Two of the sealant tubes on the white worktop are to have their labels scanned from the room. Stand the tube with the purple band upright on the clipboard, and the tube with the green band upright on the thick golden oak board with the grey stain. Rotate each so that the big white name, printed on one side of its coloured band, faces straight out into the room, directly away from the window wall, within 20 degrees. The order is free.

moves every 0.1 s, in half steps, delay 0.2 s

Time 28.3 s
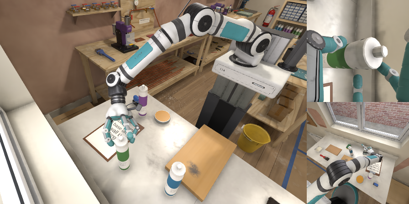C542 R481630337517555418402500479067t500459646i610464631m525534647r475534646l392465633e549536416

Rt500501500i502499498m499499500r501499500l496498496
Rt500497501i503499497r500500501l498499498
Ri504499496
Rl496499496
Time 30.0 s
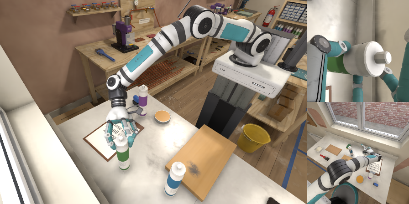C542 R482632335517555418402500479045t500469646i610464632m518525646r483524647l392465633e549537415

R504476503t500523488i494502505m489482490r512481489l504501503
R512458505500504500500i494502504l504501503
R528446511500512500500i496501503m490482491l504501503
R546442515500522500500
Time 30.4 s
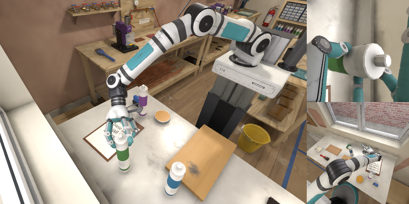C542 R482630335517555418402500479043t500471646i604466637m516524645r483525646l397467638e549536415

R560448517502528499500i497501502r511481489l501501501
R566456516503532501500i499500501m491482491
R570462514503534501500
R573470512502536499500i499500500
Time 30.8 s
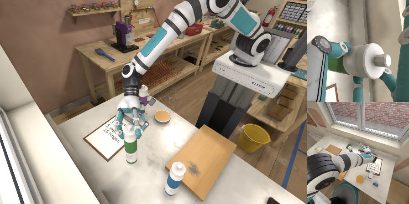C542 R490619338504556417400500495043t500471646i600467640m516524646r483524646l400468640e558515417

R572476511502536499500
R572482511502536499500
R571486507500536500500i496501502r511481489
R566492507499534498500i495502503m492482491r511480489
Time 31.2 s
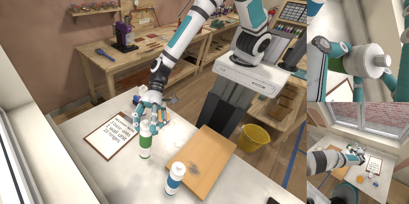C542 R506612340479557421403499525043t500471646i597468641m516524645r483524646l400468640e573497418

R562496507501534497500
R556498505502532499500
R554498504502532499500
R553500507500532500500
